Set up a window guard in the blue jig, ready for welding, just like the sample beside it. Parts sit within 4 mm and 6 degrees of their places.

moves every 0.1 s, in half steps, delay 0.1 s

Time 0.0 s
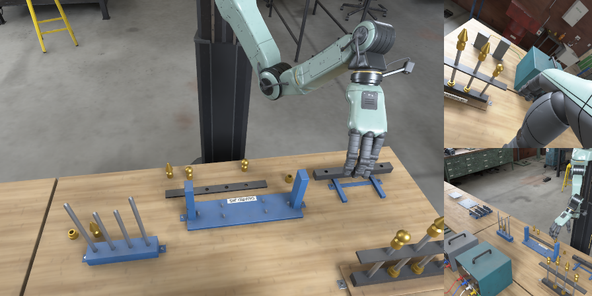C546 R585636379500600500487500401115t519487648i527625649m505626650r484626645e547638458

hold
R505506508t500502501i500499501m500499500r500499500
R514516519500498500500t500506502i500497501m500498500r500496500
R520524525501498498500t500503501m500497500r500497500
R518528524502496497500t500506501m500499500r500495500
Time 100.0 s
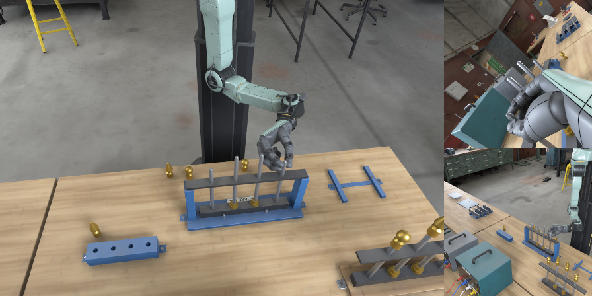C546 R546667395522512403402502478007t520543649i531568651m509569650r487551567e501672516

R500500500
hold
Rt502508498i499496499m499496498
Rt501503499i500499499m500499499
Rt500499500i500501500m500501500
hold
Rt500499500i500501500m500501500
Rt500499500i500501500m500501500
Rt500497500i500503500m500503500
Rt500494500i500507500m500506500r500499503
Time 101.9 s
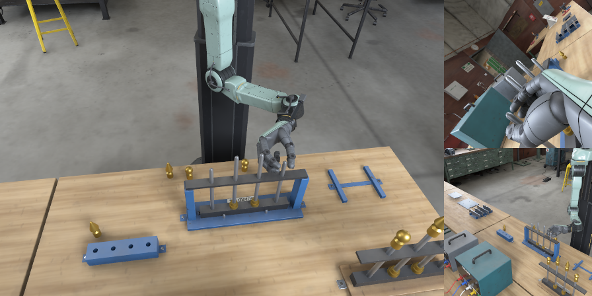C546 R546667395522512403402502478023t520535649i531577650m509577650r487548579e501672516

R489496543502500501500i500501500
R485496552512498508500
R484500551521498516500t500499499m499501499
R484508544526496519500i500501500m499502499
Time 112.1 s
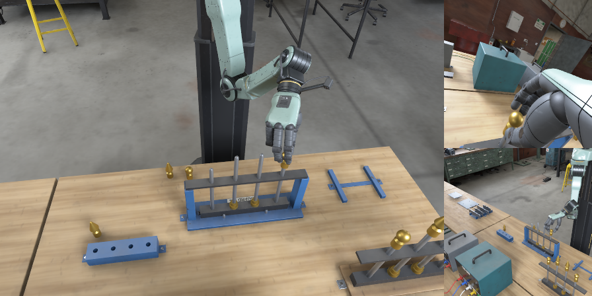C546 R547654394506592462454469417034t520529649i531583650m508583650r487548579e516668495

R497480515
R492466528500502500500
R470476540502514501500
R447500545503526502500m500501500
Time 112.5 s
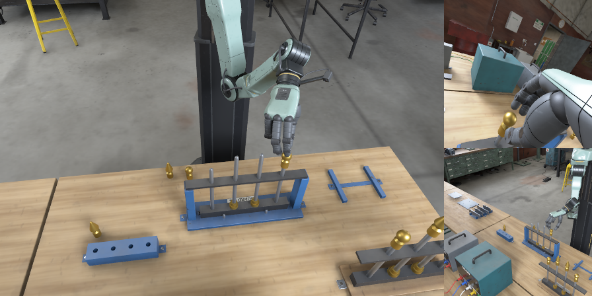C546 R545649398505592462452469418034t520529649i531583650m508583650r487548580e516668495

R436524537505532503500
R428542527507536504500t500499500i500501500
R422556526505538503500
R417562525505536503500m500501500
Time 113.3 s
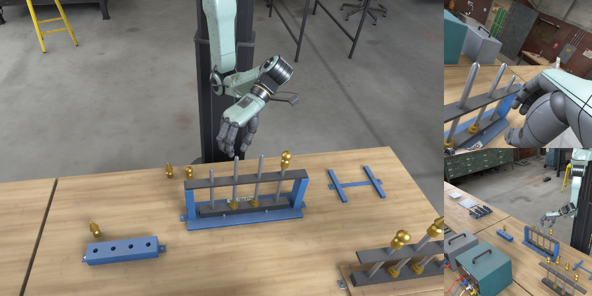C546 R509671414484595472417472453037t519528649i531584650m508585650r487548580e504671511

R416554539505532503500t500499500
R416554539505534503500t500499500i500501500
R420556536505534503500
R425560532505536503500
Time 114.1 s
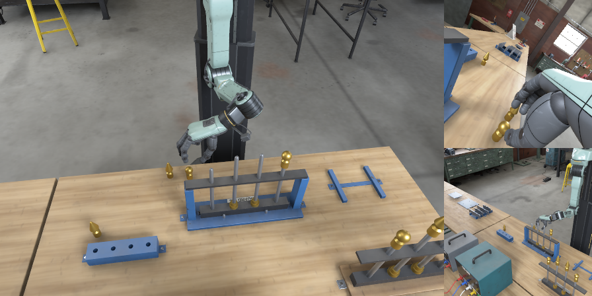C546 R478696427472595489405471492039t519527649i531586650m508585650r487548580e499672520

R491524499502506501500
hold
hold
hold
hold
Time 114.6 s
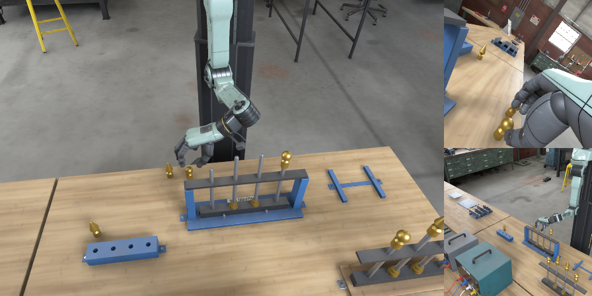C546 R476700427471595490405470496039t519527649i531586650m508585650r487548580e499672519

R495514497
R491528496
R491530496
R492526497t500502500i500498500m500498500
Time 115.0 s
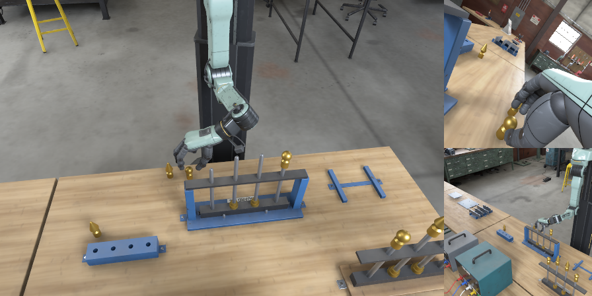C546 R475704426471595491405470495039t519527649i531586650m508585650r487548580e499672520

R494522498i500499500m500499500
R496516500t501506499i499497499m500497499r500500499
R497508501t500501500i500499500m500498500r500501500
Rt500502500i500499500m500499500
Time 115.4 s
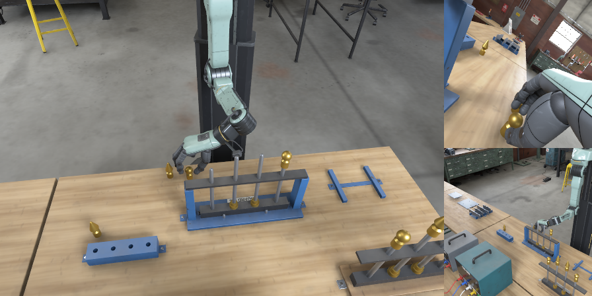C546 R474708426471595491405470495034t520531648i531583649m508583650r487548579e499672520

R500500500t500505499i500498500m500498499r500500499
Rt499500500i500499500m500499500r500499500
R500500500500502500500t500503500i500496500m500495500
Rt500498501m500496501r500500501
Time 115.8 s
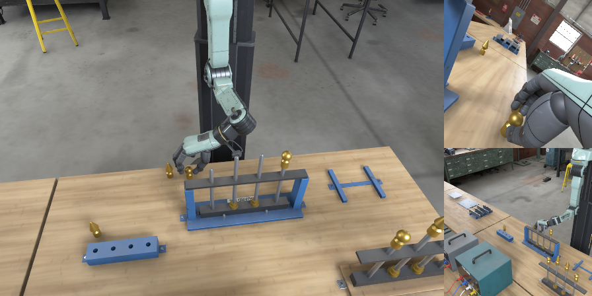C546 R473708426471595491405470496030t519532648i531582650m508581650r487548579e499672520

Ri500496500m500495500
Rt500498500i500496500m500495500
Ri500496500m500495500
Ri500496500m500495500
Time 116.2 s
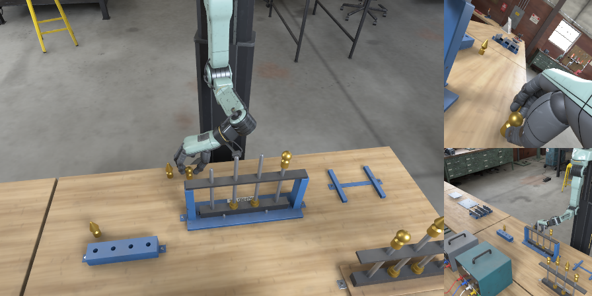C546 R473708426471595491405470496025t519531649i531576650m508575650r487548580e499672520

Ri500496500m500501500
Ri500496500m500502500
Ri500495500
Rt500503499i500499499m500497499
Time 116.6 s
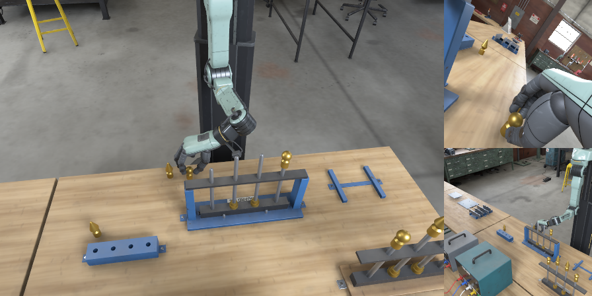C546 R473708426471595491405470496024t519531649i531573650m508575650r487548580e499672520

Rt501507499i499499499m500495499r500500497
Rr500500496
hold
Rt500506499i500497499m500496498r500500496
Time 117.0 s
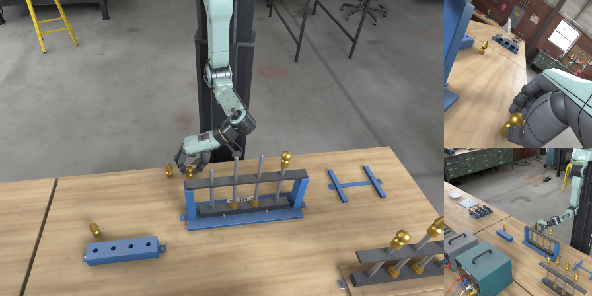C546 R473708426471595491405470496021t520533648i530573649m508574650r487548577e499672520

Rt500507498i500496499m500495498
Rr500500497
R500496500t500509498i499496499m500494498r500501497
R501474498500498500500r500501497
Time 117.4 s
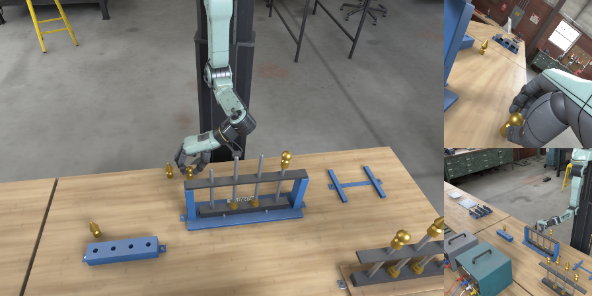C546 R473708426471595491405470496020t520533648i531572649m508573650r487548573e499672520

R505450496500496500500t500510498r500501497
R512430489500488500500r500501497
R520418480500480500500t500511498i500496499
R525416476500472500500t500513497i499495498m499493497r500501498
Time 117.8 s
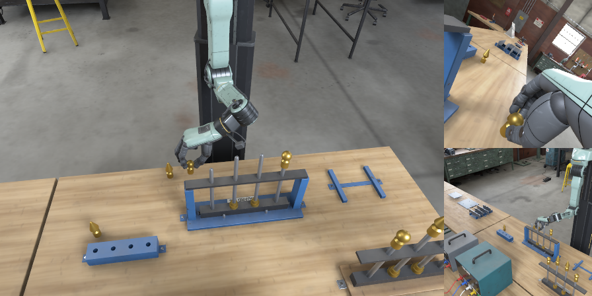C546 R475696424472595489405470490020t520533648i530572649m508573650r487550569e499672519

R526416474500466500500r500502498
R528412471500464500500i499495499
R532406466500464500500t500512497
R532406461499464502500
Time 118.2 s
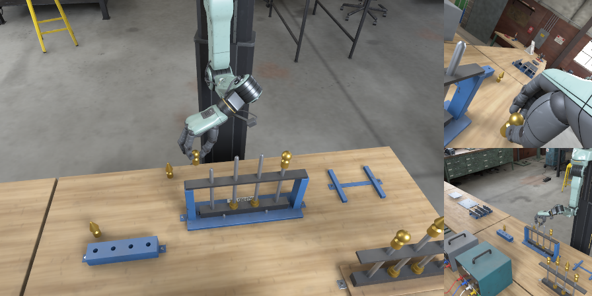C546 R483674416476595481412471463020t520533648i530571650m508573650r487552567e501671514

R530410460499464502500
R529416455500466500500
R526420448498468499500
R523426434498468499500
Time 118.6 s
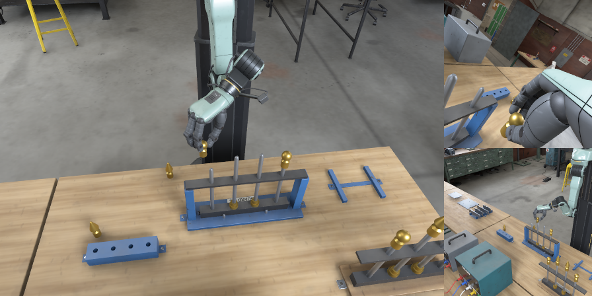C546 R489658408481595476423470443020t520533648i531571650m508573650r487552567e503671505

R523434424500468500500
R517450425500468500500
R513468435498468499500
R508494455498476499500
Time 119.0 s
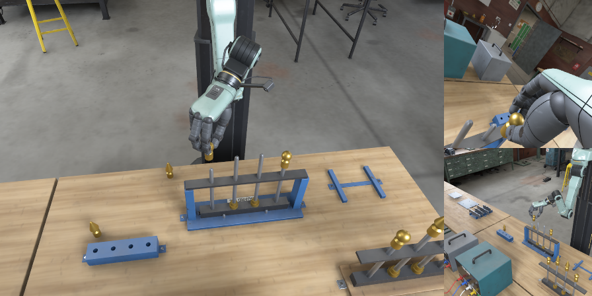C546 R494644390488595472441471424019t519533648i531571650m508573650r487552567e506666484

R505514474498484499500
R504516491
hold
hold
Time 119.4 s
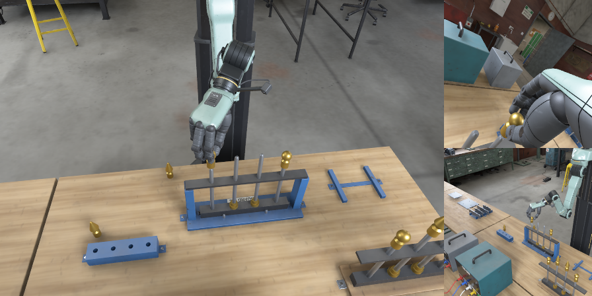C546 R495646386490595471447471420019t519533648i531571650m508573650r487552567e504666485

hold
R499508502503500499500
R499514502
R500516500503500499500
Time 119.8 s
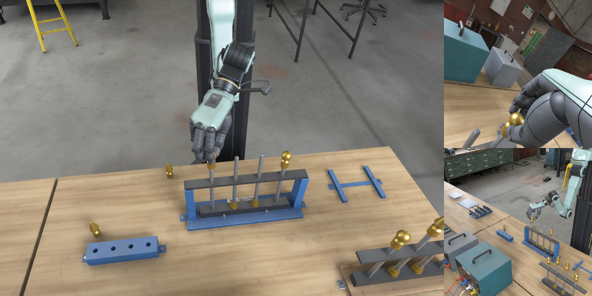C546 R495648387491596472447472420019t519533648i531571650m508573650r487552567e504666485

R500516500
R500516500t499512497m500493497
R500516500
R500516500
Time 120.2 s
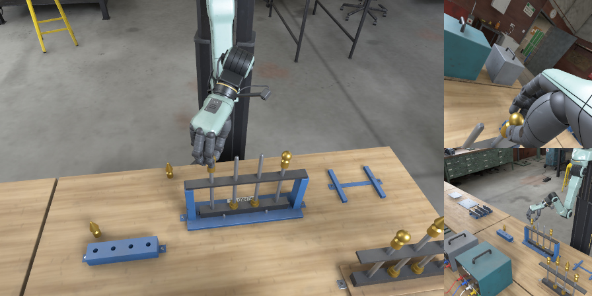C546 R495652386491596473447472420019t519533648i530571650m508573650r487552567e504667488

R499516502
hold
R500502500
hold
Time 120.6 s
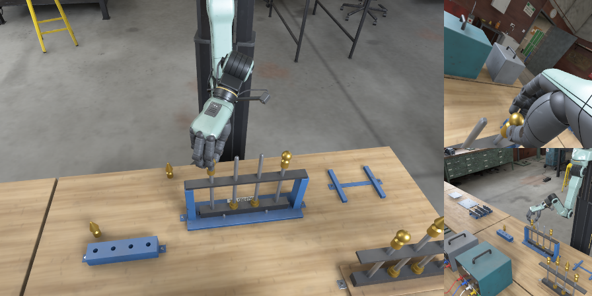C546 R495654386491596473447472420019t519533648i530571650m508573650r487552567e503668490

hold
Rt500509498i500497499m500494498
Rt500503499i500499499m500498499
Rt500499500i500501500m500501500
hold
Rt500499500i500501500m500501500
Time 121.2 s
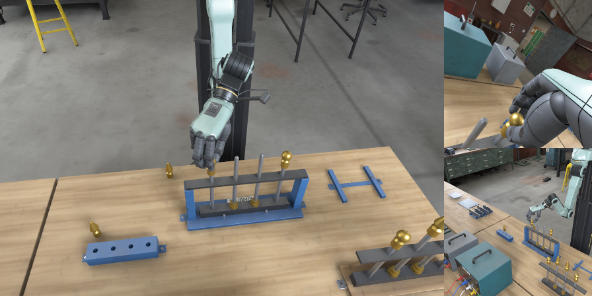C546 R495654386491596473447472420021t519532648i531572649m508574650r487552567e504668490

Ri500501500m500501500
Rt500497500i500503500m500503500
Rt500494500i500509500m500509500r500498504
Rt501496500i500509500m500508500r500497507
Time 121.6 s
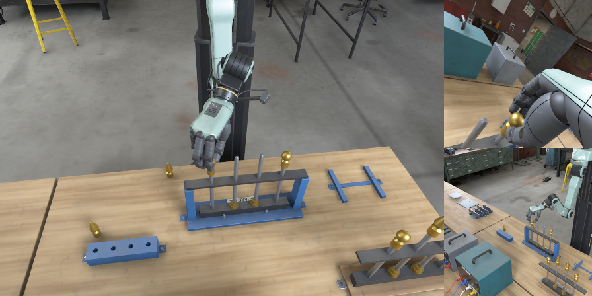C546 R495654386491596473447472420026t519530648i531574650m508576650r487552567e504668490

Rt501499500m500505500r500497509
Rt501502500r500498507
Rt500503500r500499505
Rr500500503
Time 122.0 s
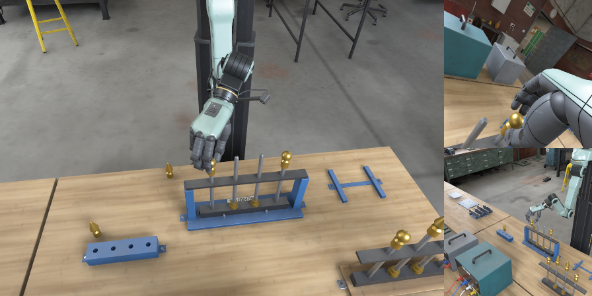C546 R495654386491596473447472420036t519528648i531582650m508583650r487548576e504668490

Rr500500502
hold
R501496503r500500501
R504478512
R500466522498502499500
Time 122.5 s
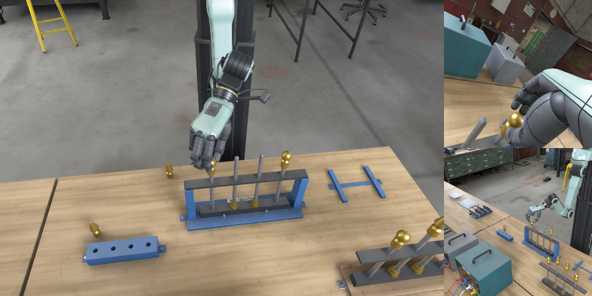C546 R495653387491596473447472420034t519530648i531582650m508583650r487548579e504668490

R470488517497508493500
R433520504493514488500t500499500i500501500
R412542496489520484500
R407552493488524482500
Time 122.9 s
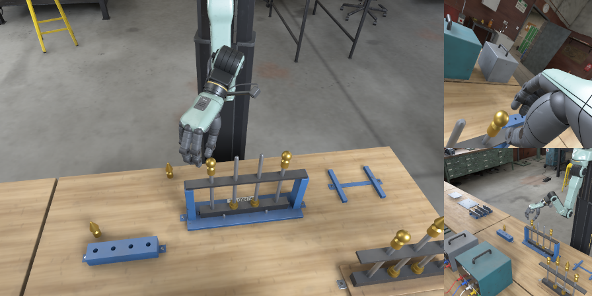C546 R486653389495595470439473425034t519529648i531583650m508583650r487548580e501668491

R406558492488524482500
R407558490486522484500m500501499
R407558490486522484500
R406558492488522485500m500501500
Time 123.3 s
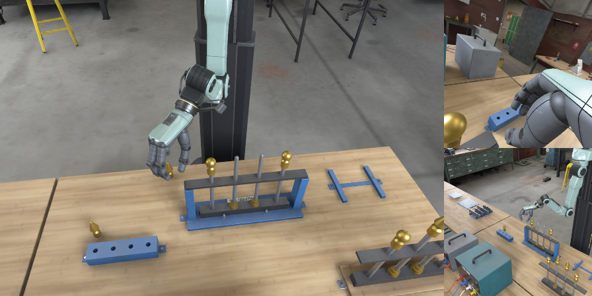C546 R463667386503592460422477441035t519529648i531583650m508583649r487548580e496670501

R404556490488522485500
R402556489488522485500
R401554491488522485500
R402552494490520486500
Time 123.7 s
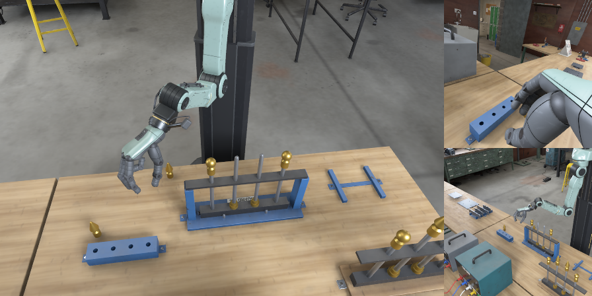C546 R444678384507588453413482454036t519529648i531583650m508584650r487548580e494670502

R401550495490520486500
R401550495488522485500t500499500i500501500m500501500
R402550494488524485500
R403552492486524484500
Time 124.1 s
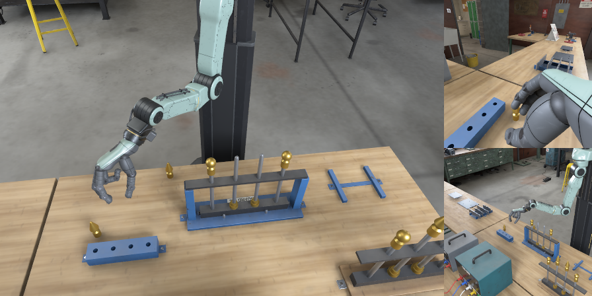C546 R423689383509583445405490469036t519528648i531584650m508584650r487548580e489669499

R411552490488522485500
R425550487490520489500
R454542482493514493500
R481534478498508496500
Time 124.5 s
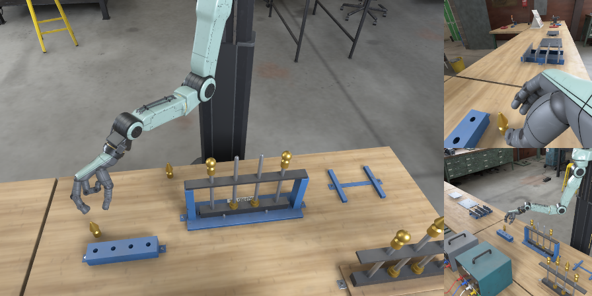C546 R405700380509577437401499484037t519528648i531584650m508585650r487548580e481667493

R495520485
hold
hold
hold
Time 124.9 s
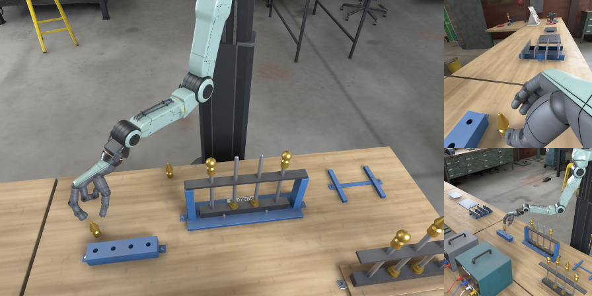C546 R404703378509577437401500487037t519528648i531584650m508585650r487548580e479666491

R501514487
R506530473497500501500
R506536468
R504534472500500500500t500501500i500499500m500498500
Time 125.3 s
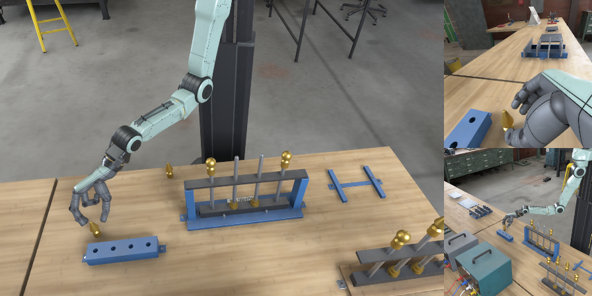C546 R404709373509576436401500487037t519528648i531584650m508585650r487548580e478665488

R502524478i499500500m500499500
R501518487t501504500i500498500m500498500r500500499
R502508494t500501500i500499500r500500501
Ri501500500r500500501
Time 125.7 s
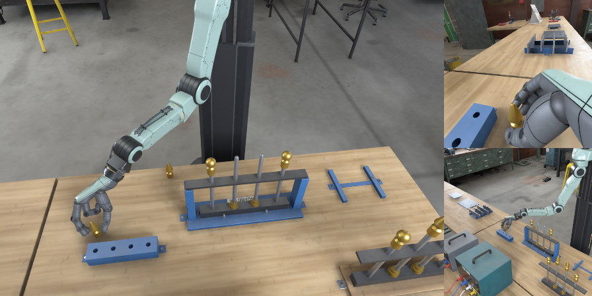C546 R405713370509576436401500486034t519530648i531583650m508583650r487548579e477664485

Rt500504499i500498499m500497499r500500499
Rt500500501i500499500m500499500r500500499
Rt500503500i500496500m500496500
Rt500503501m500496501r500500501
Rt500505500i500496500m500495500
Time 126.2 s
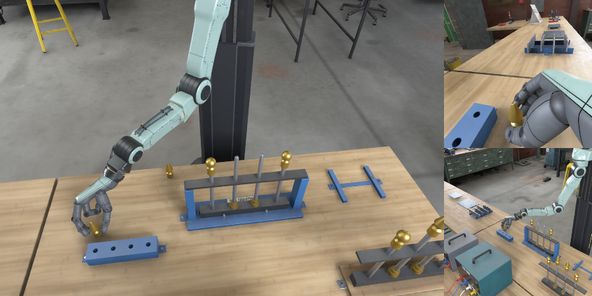C546 R405713370509576436401500487029t519532649i531581650m508580650r487548579e477664485

Rt500504500i500496500m500495500
Rt500505500m500494500
Rt500504500i500496500
Rt500502500i500496501m500499500
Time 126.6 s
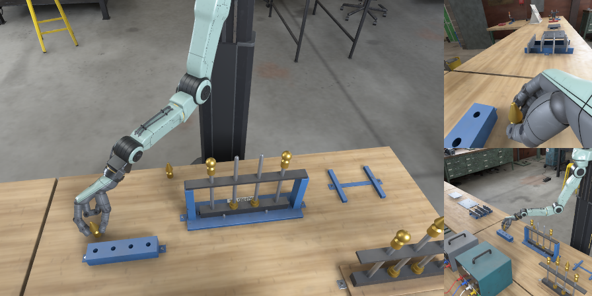C546 R405713370509576436401500487019t520537649i531576650m508574651r487548580e477664485

Rt500500499i500496500
Ri500495500
Rt500502499i500498499m500498499
Rt500507499i499498500m500496499r500500499
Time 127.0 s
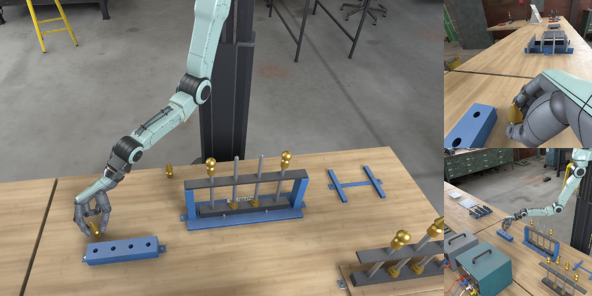C546 R405713370509576436401500487018t520536649i531572650m508574650r487548580e477664485

Rt501512498i499497499m500494498r500500496
Rt501515496i499494498m500493497
Rr500500496
Rm500492497r500500497
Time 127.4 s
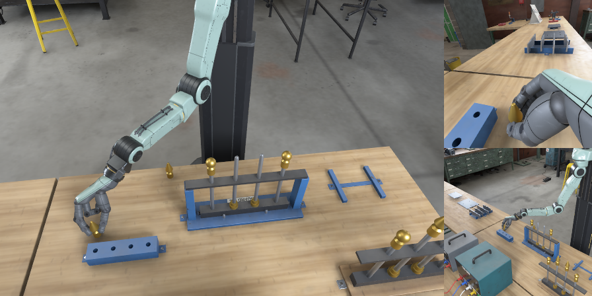C546 R405713370509576436401500487014t520539649i531571650m508574650r487548576e477664485

Rr500500497
Rr500500497
Rm499492497r500501497
R500496500
R503478499r500501497
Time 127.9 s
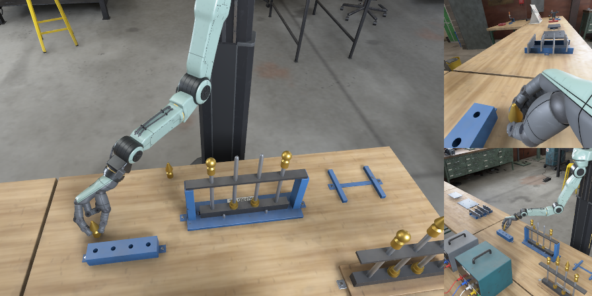C546 R405713370509576436401500487014t520539648i531570649m509574650r487549572e477664485

R511454498
R533436493500498500500r500501497
R559428490500494500500
R572426487502484501500
